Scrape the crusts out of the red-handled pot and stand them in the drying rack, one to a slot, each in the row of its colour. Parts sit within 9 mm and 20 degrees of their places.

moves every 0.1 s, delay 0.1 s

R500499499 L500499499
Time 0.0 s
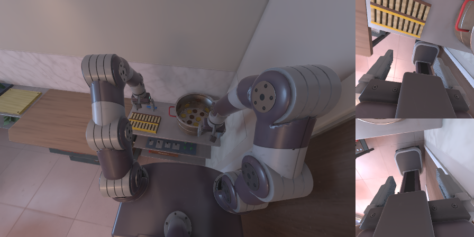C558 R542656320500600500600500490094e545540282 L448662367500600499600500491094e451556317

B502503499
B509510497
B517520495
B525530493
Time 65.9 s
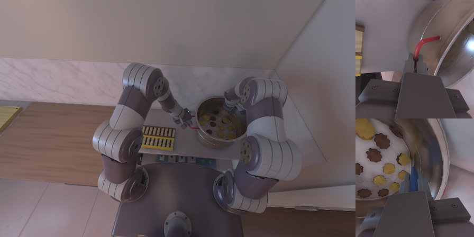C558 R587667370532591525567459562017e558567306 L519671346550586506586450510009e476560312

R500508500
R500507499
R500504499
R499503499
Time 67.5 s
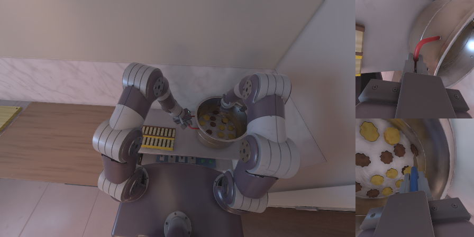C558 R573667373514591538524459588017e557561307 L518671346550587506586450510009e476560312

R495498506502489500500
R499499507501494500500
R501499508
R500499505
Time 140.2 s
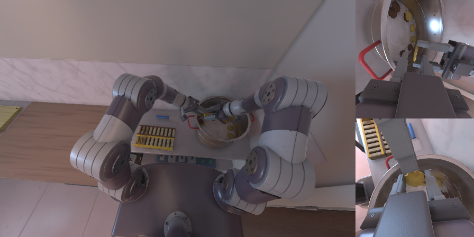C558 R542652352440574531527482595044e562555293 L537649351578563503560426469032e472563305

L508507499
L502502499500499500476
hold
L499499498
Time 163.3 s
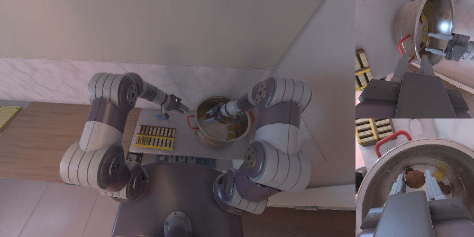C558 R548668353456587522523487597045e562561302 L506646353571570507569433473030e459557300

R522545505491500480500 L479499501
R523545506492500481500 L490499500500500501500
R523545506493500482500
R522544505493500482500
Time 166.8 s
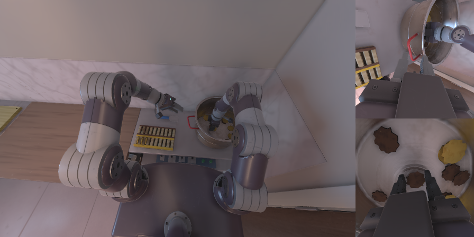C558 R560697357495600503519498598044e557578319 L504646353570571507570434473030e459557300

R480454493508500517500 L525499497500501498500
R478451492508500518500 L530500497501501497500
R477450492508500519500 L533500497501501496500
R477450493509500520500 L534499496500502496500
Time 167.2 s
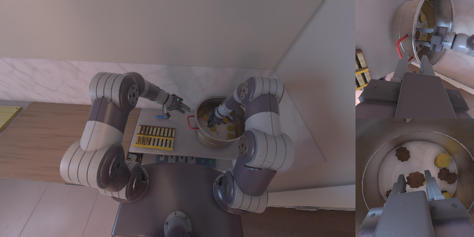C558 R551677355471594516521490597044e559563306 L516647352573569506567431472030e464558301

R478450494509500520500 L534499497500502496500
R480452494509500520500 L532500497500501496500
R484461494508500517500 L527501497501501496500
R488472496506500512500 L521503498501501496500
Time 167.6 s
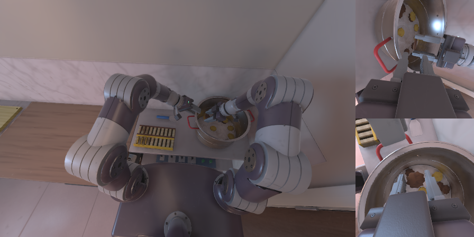C558 R543657352447580529526483595044e561556294 L530647351576565503563428470030e470561303

R493485498503499507500 L516505499
R497494499 L513506500
L510506500500500499500
L508505499500500499494
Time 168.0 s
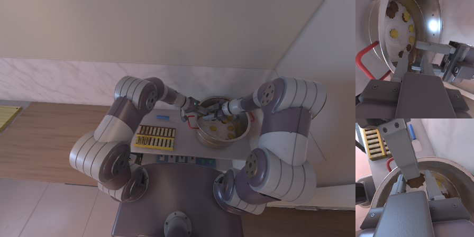C558 R540651352440574531526482595044e561555292 L538650351578563503560426469030e473565305

L504503499
L501500499
hold
L499499499500500500476
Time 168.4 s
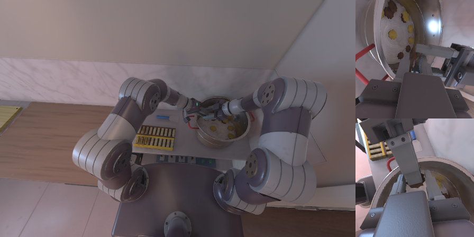C558 R540651352440574531526482595044e561555292 L539651351578562503560426470024e474566305

hold
hold
hold
hold
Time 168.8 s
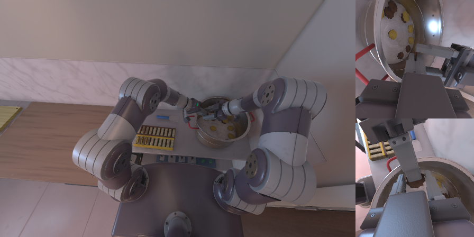C558 R540651352440574531526481595045e561555292 L539651351578562503560426470004e474566305

hold
hold
hold
hold
L499498499
hold
hold
hold
R500500499500500500510
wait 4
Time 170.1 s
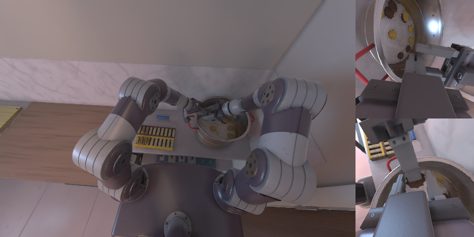C558 R540651352440574531527481595048e561555292 L539651351578562503560426470004e474566305

hold
hold
hold
R501501500499500499503 L494497499500500501500
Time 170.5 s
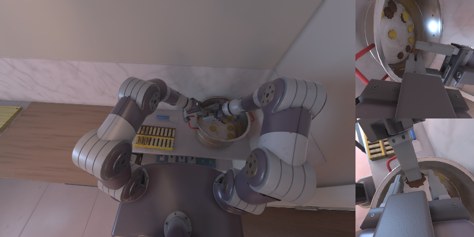C558 R540652352440574531527481595056e561555292 L539651351578562503560426470004e474565305

R504506500498500496500 L485493499500500503500
R507513501496501493500 L470493499499499509500
R510519501494501490500 L455499498497498517500
R513523502493501488500 L443507498496497521500
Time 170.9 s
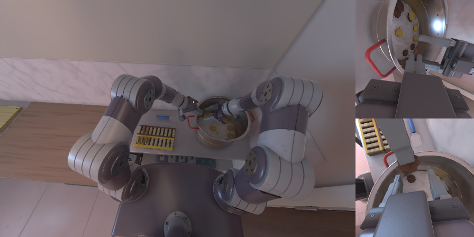C558 R544657352448581527526485595059e561556296 L527649351569572503570434472004e469559302

R516527503493502486500 L435515497496497521500
R517530503493502485500 L433522497497497519500
R519531503492502485500 L433526498498497518500
R520531503492502485500 L433528497498497517500
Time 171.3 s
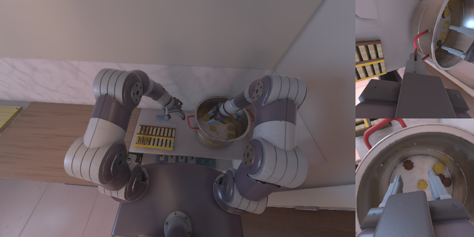C558 R551670354466592517525491596059e560561304 L499657350547588502586454478004e462556303

R520531503493502486500 L434529497498497516500
R519530503494502487500 L435529497498497516500
R519529503494502487500 L434529496498497516500
R518527503494503488500 L435528496498497517500
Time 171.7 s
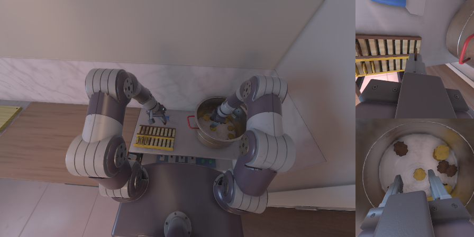C558 R560684356485599508527497596059e560569313 L471670349527596501595473483004e455559307

R515525502495503489500 L438527496499497518500
R511521501496502490500 L450522497499497517500
R507516499497501492500 L468516497499497515500
R504510498 L484510498500498511500
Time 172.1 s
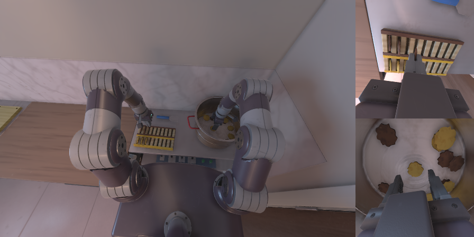C558 R565693356499600501529500596059e559577318 L451680348505600500599495487004e451563312

R502503499500500498500
L499500499
hold
hold
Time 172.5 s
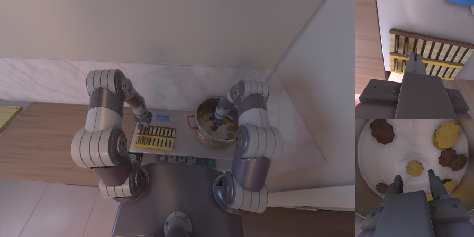C558 R565694356500600501529499596059e558578319 L449681348500600500599500488004e451563312

R500507499 L500508499500499500500
R500514499 L500516499
R500517499499500500500 L500520499
R500516499 L499520499
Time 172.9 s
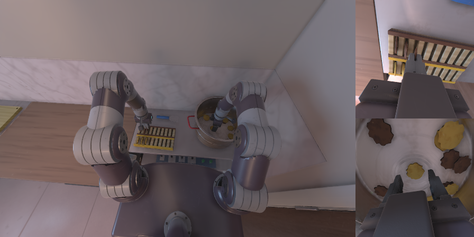C558 R565699356500600500529500596059e559582321 L449687348500600500599500488004e451568315

R500513499 L499518499
R500510499 L500515499
R500506499 L500508499
hold
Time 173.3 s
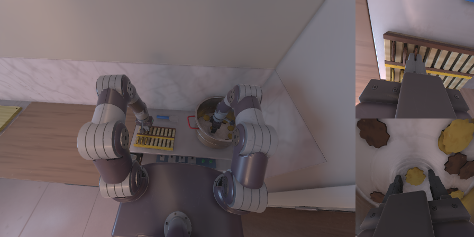C558 R565704356500600500529500596058e559586322 L449693348500600500599500488004e451573319

hold
R500500499500500500483 L501499499500500500510
L501499499500500500509
L500499499
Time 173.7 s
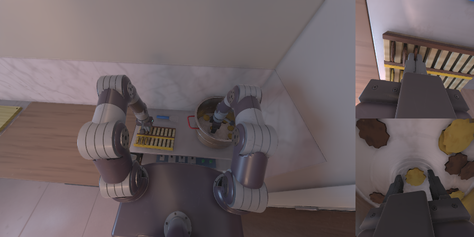C558 R565704356500600500529500596046e559586322 L449693348500600500599500488013e451573319

hold
hold
hold
hold
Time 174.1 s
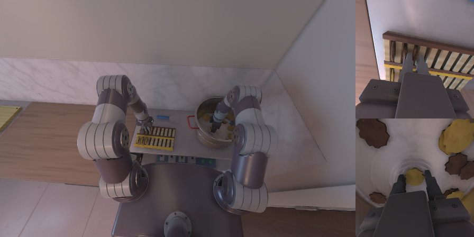C558 R565704356500600500529500596045e559586322 L449693348500600500599500488013e451573319

hold
L501499499
hold
hold
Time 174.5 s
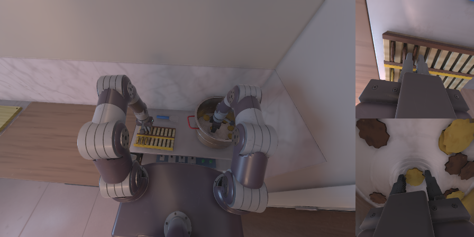C558 R565704356500600500529500596045e559586322 L449693348500600500599500488013e451573319

hold
R499491499501500502500 L505491500500501497500
R496482499503500505500 L513482500500502493500
R491473498505499509500 L528475499501503487500
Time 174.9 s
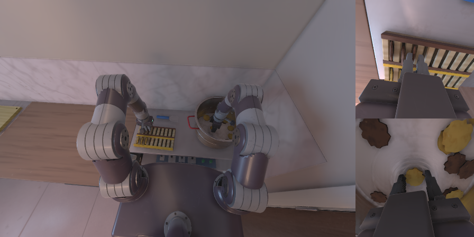C558 R565701356497600502529499596045e559583320 L452690348505600500599495487013e451570316

R487467496506498512500 L543472499502503481519
R483462495506497514500 L554470500502503480500
R480460495507497515500 L561470501501504482500
R479458495508498515500 L564470501501504484500
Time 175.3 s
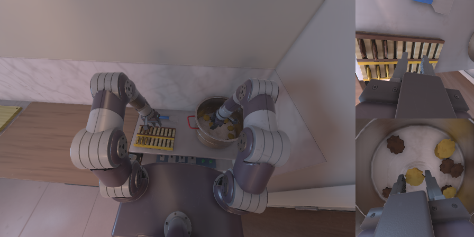C558 R558685355479597512527494596045e561571312 L473678349530595501594471482032e455564311

R479457494508498516500 L564470501502503485500
R479457494508497516500 L563469501502502485500
R479457494509497516500 L562468501502502485500
R480458494509498517500 L562468501502503485500
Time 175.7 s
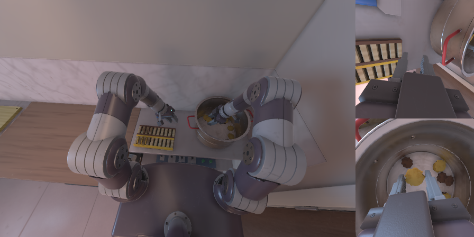C558 R549667353458588523526487596045e561561300 L500665350549587502585453478032e463560306

R482461495508498516500e503486482 L562467501502503484500
R485469497507498513500e502489489 L561466502502503483500
R488477498505499510500 L559467502503503482500
R493487498 L548477502503502482500
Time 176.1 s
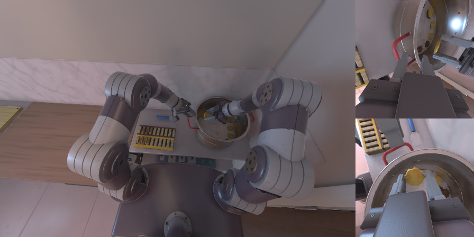C558 R542654352442575531527482595045e562556294 L526651351568574502571436472032e470560303

R498495498501499502500 L535489501503502484500
R499499499 L524501500502502489500
L517507500501501495492
L509506499
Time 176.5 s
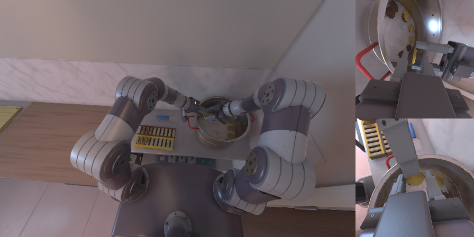C558 R542653351440574531526482595045e562556293 L539651351578562502560426469027e473565305

L503502499
hold
L499499498500500500476
L499499499
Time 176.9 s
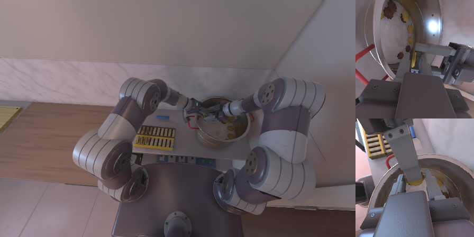C558 R542653351440574531526482595045e562556293 L539651351578562503560426469004e474566305

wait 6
R499499498 L499499499
hold
L498499499
R499499499
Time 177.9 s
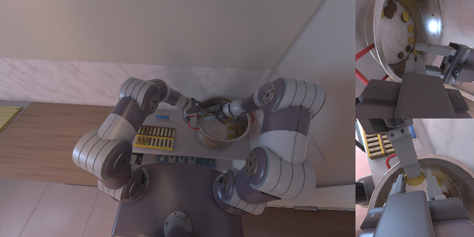C558 R542653351440574531527482595046e562556293 L539651351578562503560426469004e474566305

R499499499
R499499499500500500510
hold
hold
hold
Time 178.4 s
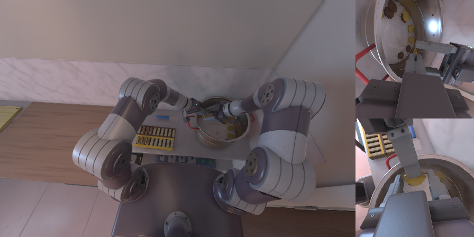C558 R542653351440574531527482595056e562556293 L539651351578562503560426469004e473566305

R500500499 L498498499
R503504497500499497500 L490495498500499502500
R506510495499498494500 L479492496499499505500
R510516493498496490500 L464494493498498512500
R513520492498495487500 L450500489497498519500
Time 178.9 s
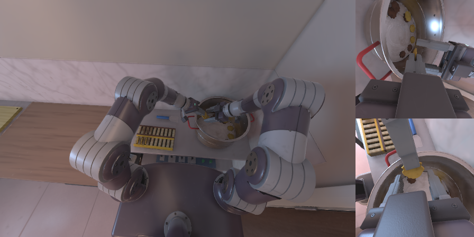C558 R544657350444578529523482595056e562557294 L533649350575566503564429471004e470561302

R516524490498494485500 L440510486496497521500
R518528488497493484500 L436519483496497520500
R520530487496492483500 L436524481497497518500
R521530486496491482500 L437526481497497517500
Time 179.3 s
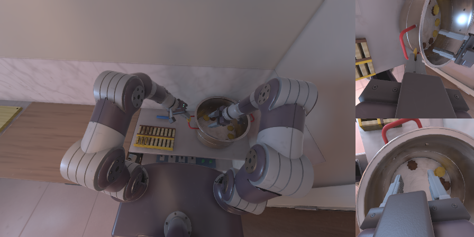C558 R551668346460589520510482598056e562559298 L507655344553584502583448477004e463554298

R521530485496491483500 L438528481497498517500
R521529484495491484500 L438529480498498516500
R521528484495491485500 L438529480498497516500
R520527485496492486500 L438529480498497517500
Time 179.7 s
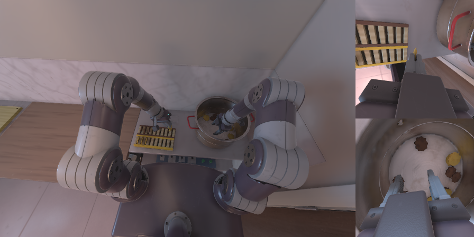C558 R561681340480598509492489599056e562564304 L481667337534594501593467482004e457555298

R517526486496493488500 L440529481499497518500
R514523489496493489500 L446527483499497519500
R510518492497495491500 L461520488499497517500
R505513495498497494500 L478513493499497513500
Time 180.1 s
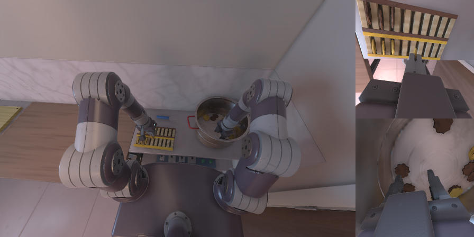C558 R568692335496600502480497598056e563570311 L457678330509600500599491486004e453557303

R502506497499498497500 L491507497500498508500
hold
R500499499
L500499498
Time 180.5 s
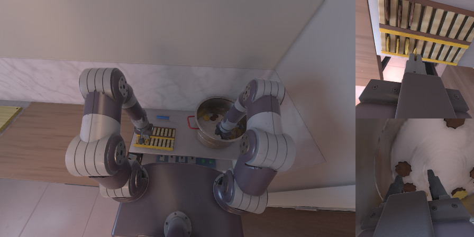C558 R568695334500600500478500597056e562571312 L453681329500600500599500489004e454558306

hold
hold
hold
R501499500 L501500499
hold
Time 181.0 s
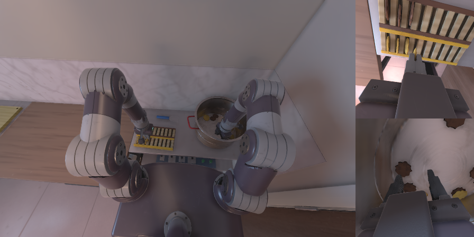C558 R568695334500600500478500598056e562571312 L454681329500600500599500489004e454558306

hold
hold
R499505496500500500460 L499508500
R499511494500500500460 L500516500
R500515495500500500464 L500520500
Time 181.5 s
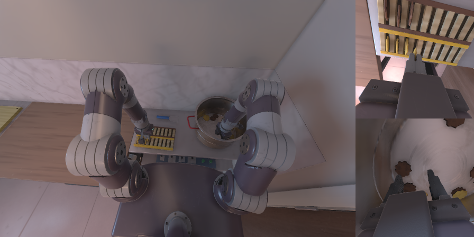C558 R568696333500600500478500598029e562573313 L453684329500600500599500489004e454561309

R500515496 L500519500
R500513498 L500518499
R500510499 L500515498500500500510
R500505498 L500508499
